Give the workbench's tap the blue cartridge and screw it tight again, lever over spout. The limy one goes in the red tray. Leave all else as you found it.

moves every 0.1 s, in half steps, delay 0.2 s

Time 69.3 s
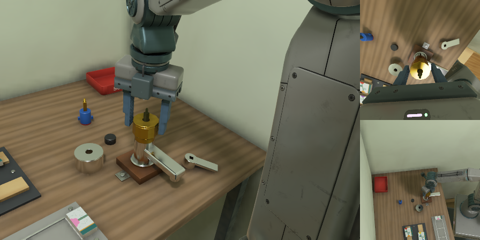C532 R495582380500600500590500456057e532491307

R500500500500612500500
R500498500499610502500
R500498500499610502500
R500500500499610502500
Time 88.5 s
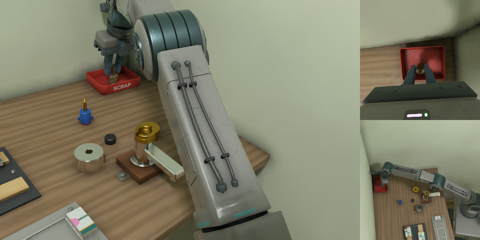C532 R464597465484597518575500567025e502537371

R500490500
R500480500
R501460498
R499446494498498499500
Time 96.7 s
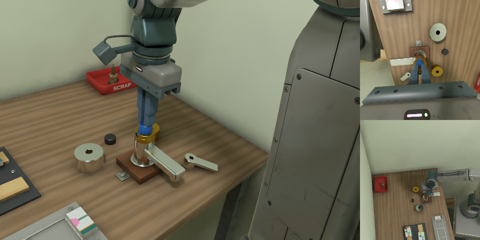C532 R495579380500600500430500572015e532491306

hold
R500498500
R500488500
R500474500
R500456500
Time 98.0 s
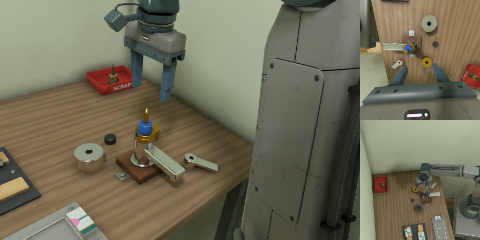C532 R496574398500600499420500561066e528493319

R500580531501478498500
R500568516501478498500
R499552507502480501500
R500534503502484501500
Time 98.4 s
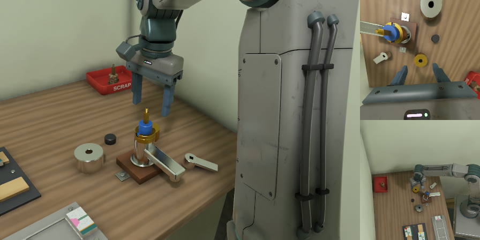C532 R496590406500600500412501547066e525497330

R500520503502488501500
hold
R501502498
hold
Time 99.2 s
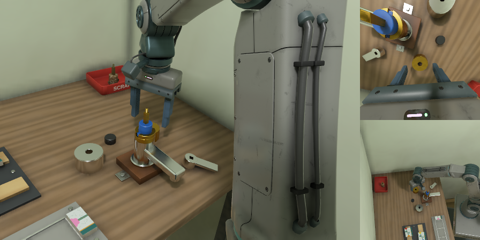C532 R496596406499600500408499539066e524498332

R500540500
R500532500
R500520500
R500510500
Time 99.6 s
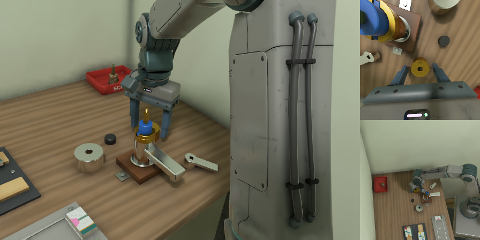C532 R496604406500600500408500540066e523499335

hold
hold
R500498500500500500460
R500498500500500500460
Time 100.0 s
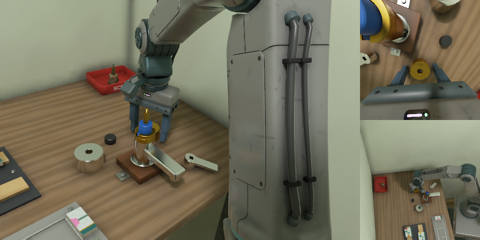C532 R496605406500600500408499540066e523499336

R500500500500500500460
R501500498500500500490
R501500498500500500490
R500500500500500500490
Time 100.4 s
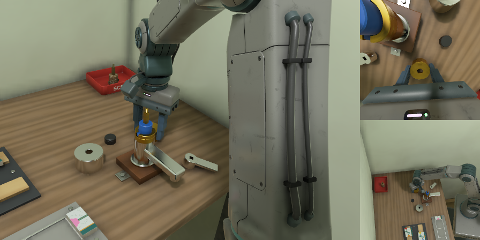C532 R496605406499600500408499540048e523499336

hold
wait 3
R500488500
R500472500
R501438496500494500500
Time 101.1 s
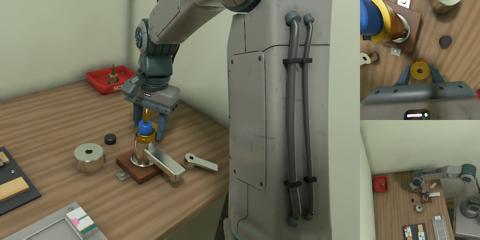C532 R496604406499600500408499540048e523499335

R499408492500488500500
R499388482500482500500
R500386472498478499500
R500390456498476499500
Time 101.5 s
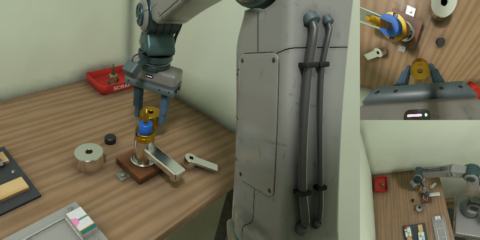C532 R496588404499600500406499533048e526496328

R498396442500476500500
R498414423500476500500
R497438415500476500500
R498478423500480500500
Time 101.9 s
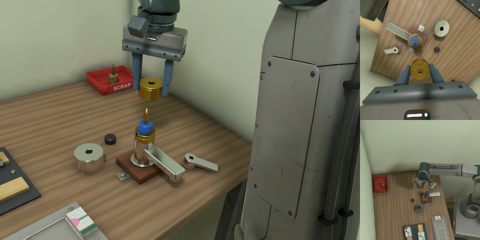C532 R495567393500600500401500517048e530492313

R498514439498484499500
R498540468
R499548489
R500548500
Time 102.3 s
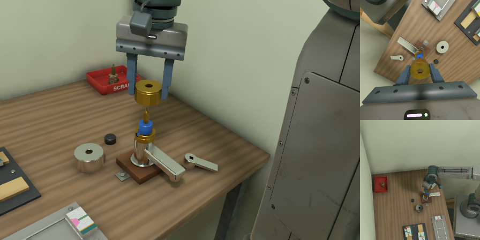C532 R495567380500600500400500506048e533490303

R502544501
R502532501
R500520500
R500508500
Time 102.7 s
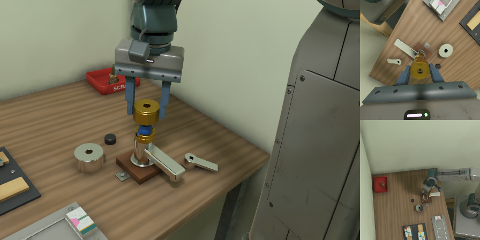C532 R495576380500600500400500506048e533491305

hold
hold
hold
R500502500
R500506500
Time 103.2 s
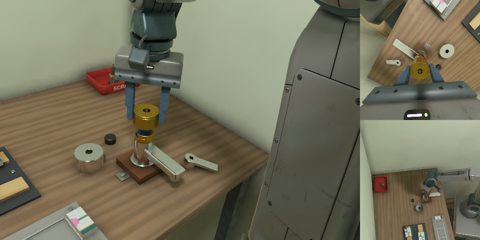C532 R495577380500600500400500506048e532491305

R501510498
R501512498
R501512498
R500512500
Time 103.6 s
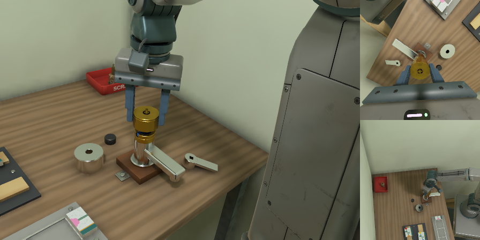C532 R495579380500600500400500506048e532491306

R500512500
R500510500
R500508500
hold
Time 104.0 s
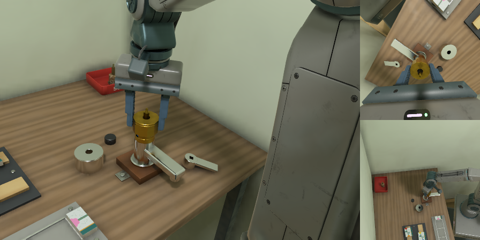C532 R495582380500600500400500506048e532491307

hold
R500502500500510500500
R499502502500522500500
R499502502500538500500
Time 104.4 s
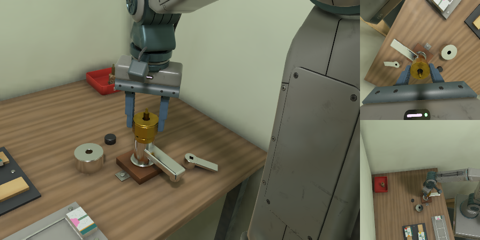C532 R495582380500600500400500508048e532491307

R499502502500554500500
R499502502500580500500
R499502502500604500500
R500502503499616502500
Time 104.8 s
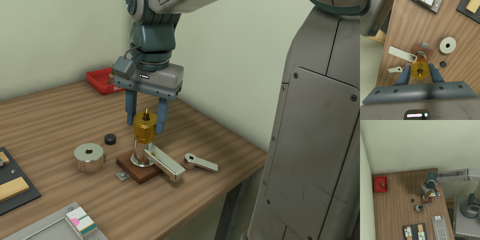C532 R495582380500600500410500544048e532491307

R500502503500618503500
R500502503500618503500
R500502500500618503500
R500502500500618503500
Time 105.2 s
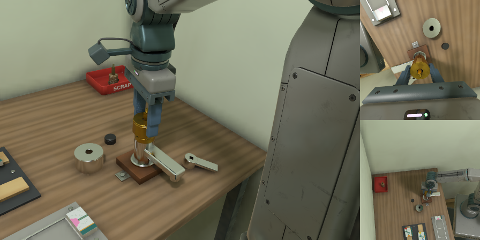C532 R495582380501600500470500595048e532491307

R500502500500618503500
R500502500500618503500
R500502500500618503500
R500502500499618502500
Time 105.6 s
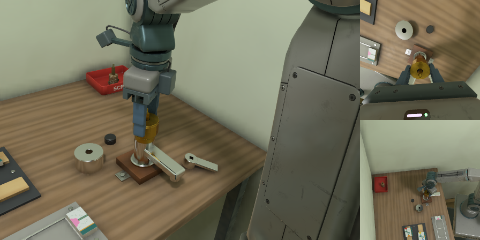C532 R495582380500600500549500587048e532491307

R500502500499618502500
R500502500499618502500
R500502500500618503500
R500502500500618503500
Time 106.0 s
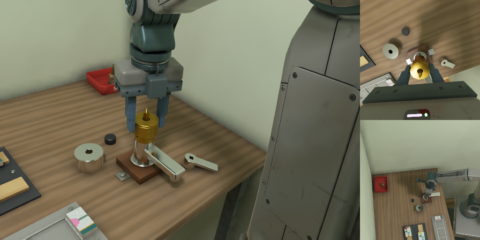C532 R495582380501600500597499523048e532491307

R500502500500618503500
R500502500500618503500
R500502500500616503500
R500502500500616503500
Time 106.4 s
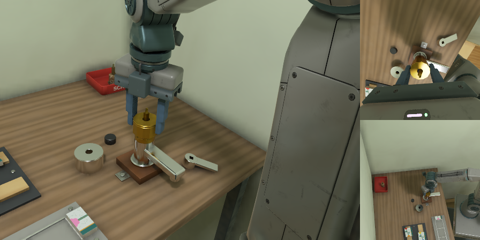C532 R495582380501600500583499444048e532491307

R499502502502618504500
R499502502502618504500
R499502502502618504500
R499502502502618501500
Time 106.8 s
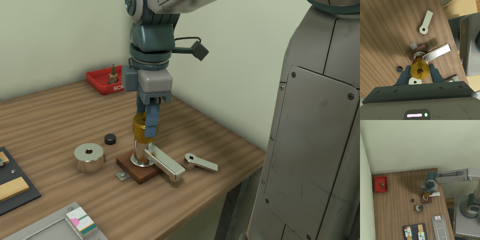C532 R495582380501600499515499401048e532491307

R499502502502610501500
R499502502502572501500
R499502502502530501500
hold
